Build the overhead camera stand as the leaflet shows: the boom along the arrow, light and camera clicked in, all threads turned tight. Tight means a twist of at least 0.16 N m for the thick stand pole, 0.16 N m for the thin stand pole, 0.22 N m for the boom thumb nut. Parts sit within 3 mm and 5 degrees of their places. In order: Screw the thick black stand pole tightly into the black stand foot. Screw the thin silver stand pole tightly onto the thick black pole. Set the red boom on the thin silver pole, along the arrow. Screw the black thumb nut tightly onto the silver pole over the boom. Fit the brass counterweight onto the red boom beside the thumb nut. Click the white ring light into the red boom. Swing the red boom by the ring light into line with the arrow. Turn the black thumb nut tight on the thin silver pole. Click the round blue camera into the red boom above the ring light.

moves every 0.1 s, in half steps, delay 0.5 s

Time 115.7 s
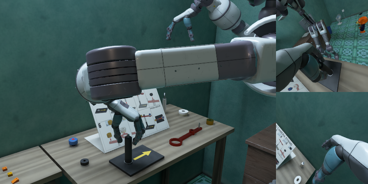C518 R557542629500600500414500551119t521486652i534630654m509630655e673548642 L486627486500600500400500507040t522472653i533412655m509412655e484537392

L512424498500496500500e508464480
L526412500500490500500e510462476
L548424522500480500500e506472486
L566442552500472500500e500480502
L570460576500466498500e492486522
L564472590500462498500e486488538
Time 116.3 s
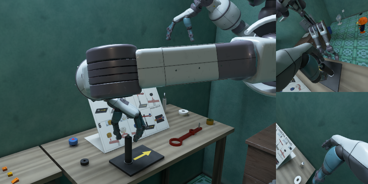C518 R557542629500600500414500551119t521486652i534630654m509630655e673548642 L486622487500600500400500507048t522476653i534408655m509408655e484535391

L560482598500460498500e484492544
L554482600502458500500e484490550
L550484602502454500500e486486550
L550492602502452498500e486488556
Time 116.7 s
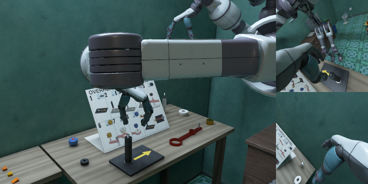C518 R557542629500600500414500551119t521486652i534630654m509630655e673548642 L495607491499600500400499495050t522477653i534407655m509407655e485529389

L548488608504452500500e486480558
L548498606504452500500e488474570
L544498608504450500500e490466574
L540490610504450500500e494452580
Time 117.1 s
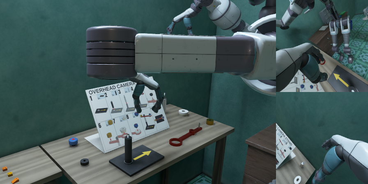C518 R557542630500600500414500551119t521486652i534630654m509630655e673548642 L507601510499600499405499467050t522477653i534407655m509407655e482525398

L542502608502450500500e498444596
L538498610504450502500e506426602
L536500606504452502500e516420612
L534504598504454500500e524422612
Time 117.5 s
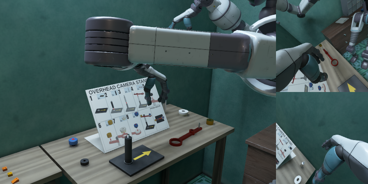C518 R557543629501600500414501551119t521486652i534630654m509630655e673549642 L517600531500600498422499438050t522477653i534407655m509407655e479522411

L530502596504456502500e520456604
L528504596502456502500e512496598
L528506600502456502500e512516600
Re504498500 L526506608504454502500e520520606
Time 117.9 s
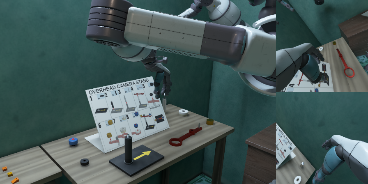C518 R557542629500600500414500551119t521486652i534630654m509630655e673548642 L525599553500600499448499415050t522477653i533407655m509407655e479509431

L526508614504454502500e524526612
L526508618504454502500e530528614
L524518616502456502500e538536620
L520520614502458502500e544534616
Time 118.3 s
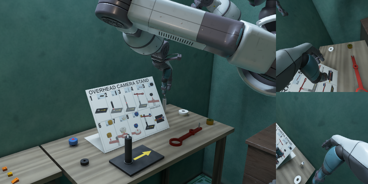C518 R557542630500600500414500551119t521486652i534630654m509630655e673549642 L532599573500600499477499403050t522477653i534407655m509407655e483500452

L512522614502460502500e550534612
L504530614502462502500
L494534602502466502500e540574586
L484538578502472504500e522600556
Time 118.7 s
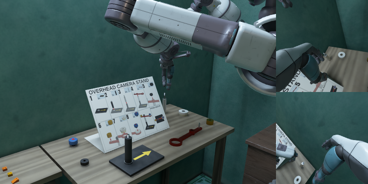C518 R557542629500600500414500551119t521486652i534630654m509630655e673548642 L537601595501600499509499400050t522477653i534407655m509407655e488504475

L480540548504482502500e506606526
L486536522504492502500e498592506
L494530506e496570498
L500524500
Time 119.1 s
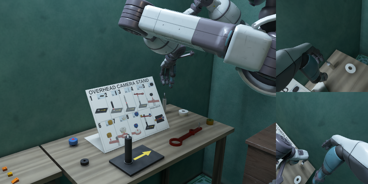C518 R557542629500600500414500551119t521486652i534630654m509630655e673548642 L539605618501600499537498407050t522477653i534407655m509407655e497511498

L502512502
L502508502
hold
L500502500
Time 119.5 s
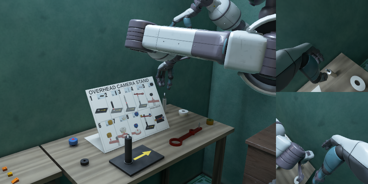C518 R557542630500600500414500551119t521486652i534630654m509630655e673548642 L536612629501600500549499413050t522477653i534407655m509407655e500530505

hold
hold
L500500500
L500506500e500514500
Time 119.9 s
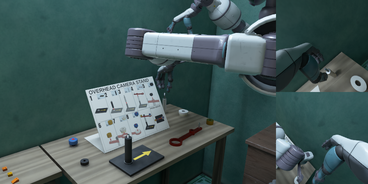C518 R557542629500600500414500551119t521486652i534630654m509630655e673548642 L536616629500600500549500413050t522477653i534407655m509407655e499535505

L502518498e498540496
L502536498e500558496
L500554498
L498562502
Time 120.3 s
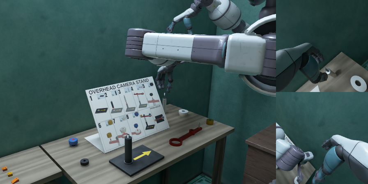C518 R557542629500600500414500551119t521486652i534630654m509630655e673548642 L536616629500600500549500413050t522477653i534407655m509407655e499536505

L500568500e508562498
L502560500e508570494
L500540500e506552494
L500518500
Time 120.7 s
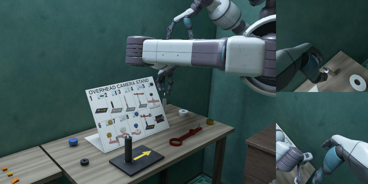C518 R557542629500600500414500551119t521486652i534630654m509630655e673548642 L537621629500600500549500413050t522477653i534407655m509407655e499542504

L500508500
hold
hold
hold
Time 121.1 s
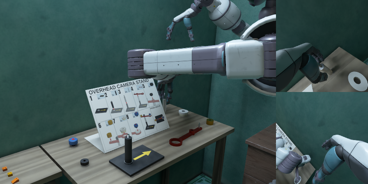C518 R557542630500600500414500551119t521486652i534630654m509630655e673548642 L537634629500600500549500413050t522477653i534407655m509407655e501554503

Lt500496500i500503500m500504500
Lt500494500i500505500m500506500
Li500505500
Lt500496500i500505500m500506500
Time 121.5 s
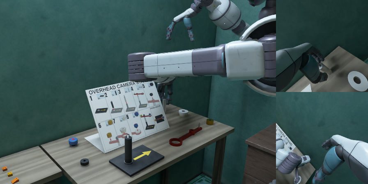C518 R557542629500600500414500551119t521486652i534630654m509630655e673548642 L536635629500600500549500413050t522477653i534407655m509407655e501558503

Lt499497500i500505500m500506500
Lt499497500i500505500m500506500
Lt500497500i500505500m500506500
Lt500497500i500505500m500506500
Lt500496500i500505500m500506500
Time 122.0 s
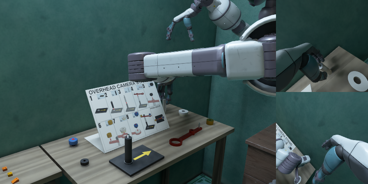C518 R557542629500600500414500551119t521486652i534630654m509630655e673548642 L536635629500600500549500413040t522472653i533411655m509412655e501557503

Lt500496500i500505500m500506500
Lt500496500i500505500m500506499
Lt500501500i500505500m500501499
Li500505500
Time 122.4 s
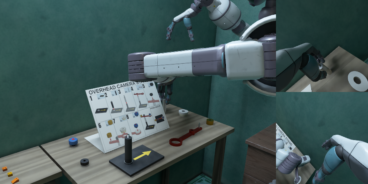C518 R557542629500600500414500551119t521486652i534630654m509630655e673548642 L536635629500600500549500413030t521469653i533417655m509420655e501557503

Li500506500
Lt501491499i500503499m500504499
Lt502483496i499505497m499508497
L500490498t501486497i499502498m499505498
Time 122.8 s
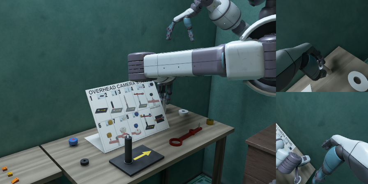C518 R557542629500600500414500551119t521486652i534630654m509630655e673548642 L536635629500600500549500413021t521465653i534423655m509426655e501557503

L504466496t501487497i499505498m499506498
L508438490500502500500t501486496i498507498m500507497
L514412478500504500500t501483495i498508497m500509496e480448486
L514400462500506500500t501481495i498509497m500510496e472436474
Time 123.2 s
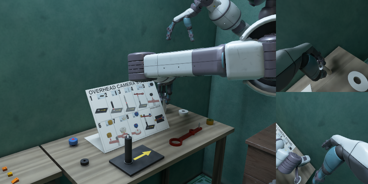C518 R557542629500600500414500551119t521486652i534630654m509630655e673548642 L536635629500600500549500413019t521466653i534428655m509426654e501557503

L512400446500508500500t501479494i498511496m499511495e466436462
L508410434498508500500t502478493m499512495e462446450
L500418424498508498500e460450438
L494424418498510498500e460452430
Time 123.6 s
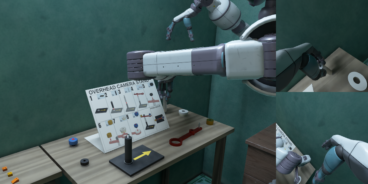C518 R557542630500600500414500551119t521486652i534630654m509630655e673548642 L537629628500600500549500413017t522463653i534426654m509426654e500555502

L488430410498510500500e460456420
L486440404498510500500e462462414
L482446402498510498500e464464406
L478454398498510498500e466470400
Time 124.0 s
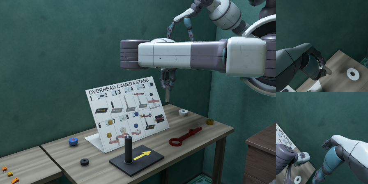C518 R557542629500600500414500551119t521486652i534630654m509630655e673548642 L540610618499600501545501411016t522463653i533426654m509427654e493543495

L474460396498510498500e470476394
L472466396498510498500e474478388
L470468396498510500500e480478384
L470474394498510500500t501479493e484484378
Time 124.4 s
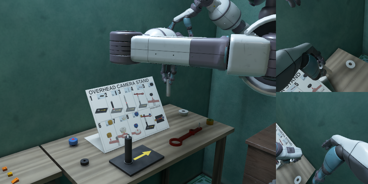C518 R557542630500600500414500551119t521486652i534630654m509630655e674548642 L538595600499600501539501408016t522463653i533426654m509427654e485534479

L468476392498512498500e492486374
L464482392496512498500
L462484394498510500500
L462488394498510500500
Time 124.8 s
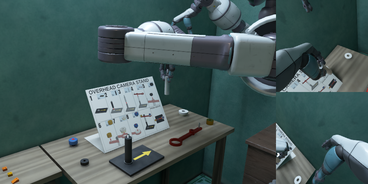C518 R557542630500600500414500551119t521486652i534630654m509630655e674548642 L534587580500600501532501405016t522463653i533426654m509427654e479529457

L462490394498510498500e519498362
L460492394498512498500e529496364
L458496394498510498500e537502364
L456500396498510498500e543508364
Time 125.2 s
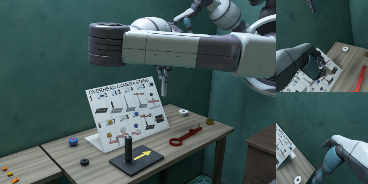C518 R557542629500600500414500551119t521486652i534630654m509630655e674548642 L527582558500600501524501403016t522463653i533426654m509427654e477526431

L454502396498510500500e551510370
L452506398498510500500e558514376
L448506400498510500500e564510384
L446514400498508498500e568514390
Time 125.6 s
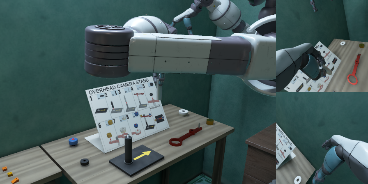C518 R557542629500600500414500551119t521486652i534630654m509630655e674548642 L520580536500600501517501401016t522463653i533426654m509427654e481526403

L444516404500508498500t500479493m499512494e570510402
L440526408498508498500
L434530418498508500500
L434538436498506500500
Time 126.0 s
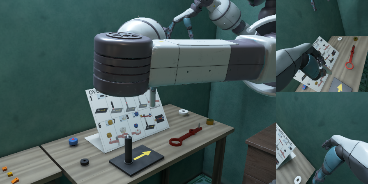C518 R557542629500600500414500551119t521486652i534630654m509630655e673548642 L511580515499600501510501400016t522463653i533426654m509427654e491529376

L440540464498506500500
L456538488
L478534500
L496528502
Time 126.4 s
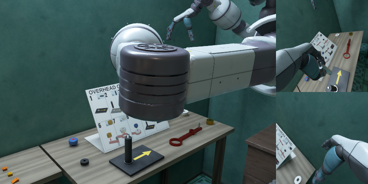C518 R557542629500600500414500551119t521486652i534630654m509630655e674548642 L499584495500600501504501400016t521463653i533427654m508427654e505531356

L502518500
L502510500
L500504500
L500504500
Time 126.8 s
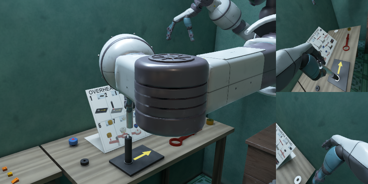C518 R557542629500600500414500551119t521486652i534630654m509630655e674548642 L487592486500600500499500400016t521463653i533427654m508427654e510534351

hold
hold
hold
L502500500504500502500
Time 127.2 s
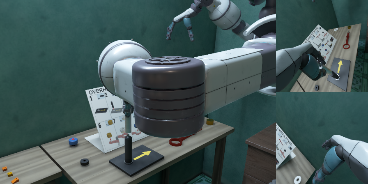C518 R557542629500600500414500551119t521486652i534630654m509630655e673548642 L487596486500600500500500400016t521463653i533427654m508427654e510535351

L504502500
L504508500504500502500t499479494
L502512500
L502514500
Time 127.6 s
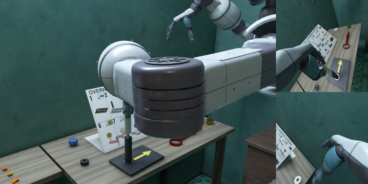C518 R557542630500600500414500551119t521486652i534630654m509630655e673548642 L487597486500600500500500400016t521463653i533427654m508427654e510535351

L500510500
L500510500
L500510500
L500508500
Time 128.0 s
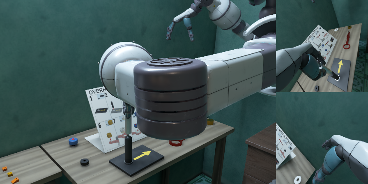C518 R557542629500600500414500551119t521486652i534630654m509630655e673548642 L487598486499600502500502400016t521463653i533427654m508427654e511536350

L500504500
hold
hold
L500502500500528500500t501481494i499509497
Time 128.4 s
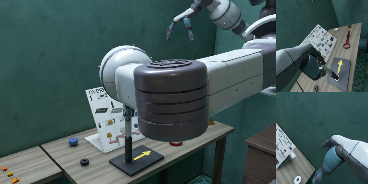C518 R557542629500600500414500551119t521486652i534630654m509630655e673548642 L487600486499600502500502400016t520463653i533427654m508427654e511536350

L500502500500558500500t501483495i499508498m500511495e474500528
L498504498500580498500
L498502498500588498500t501484496i499507498
L500504498498600498500t501485496m500511495e440508576
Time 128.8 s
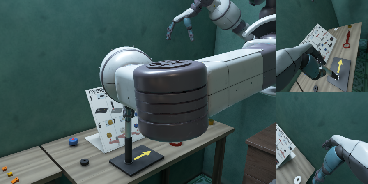C518 R557542630500600500414500551119t521486652i534630654m509630655e673548642 L487601486499600502500502400016t520463653i533427654m508427654e511536350

L500504498498610500500
L498502498498616500500t501486496e430508608
L498502498498616498500m499510495
L498502498496616500500e442502610
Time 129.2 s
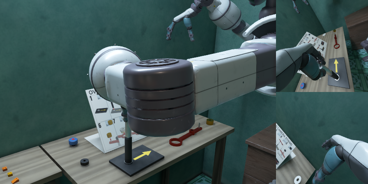C518 R557542629500600500414500551119t521486652i534630654m509630655e673548642 L487601486499600503460502409016t520463653i534427655m509426654e506537355

L498502498496616500500t500489497i499505498m499508496
L496502498496618500500t500496499i500502499m500503499e458494602
L496502500496610500500t501500500i500499500m501500500
L498500500496572502500t500501500m501499500e480486556
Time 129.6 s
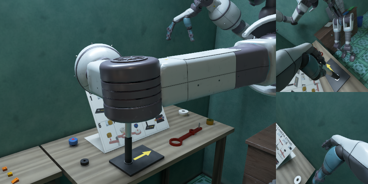C518 R557542630500600500414500551119t521486652i534630654m509630655e673548642 L487601486501600503407502463016t520463653i534427654m509426654e494539371

Li500499500m500499500
Lt500501500i500499500e498484504
L498500498500492500500t500503500i500497500m500497500
L498500500500454500500t500506500i500492500m500491500e508482474
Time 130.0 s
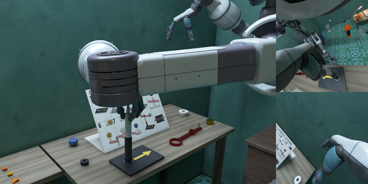C518 R557542630500600500414500551119t521486652i534630654m509630655e673548642 L487601486503600502409502543017t520464653i534427654m509426654e484539392

L500500500498412502500t501508500i500489500m500487499
L498498500498390502500t501504500m500491500
L500498498500386502500t501501500m500497500
L502498498502386502500t500498500
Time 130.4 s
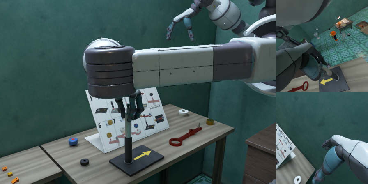C518 R557542629500600500414500551119t521486652i534630654m509630655e673548642 L487601486502600500420502561021t520466653i534425654m509424655e482537399

L502496500502384502500t500497500i499501500e558498388
L502496500502384502500t500495500i499505500m500504500
L500498500504386502500m500505500
L502498500504394500500t500496500i500505500m500505500e566492408
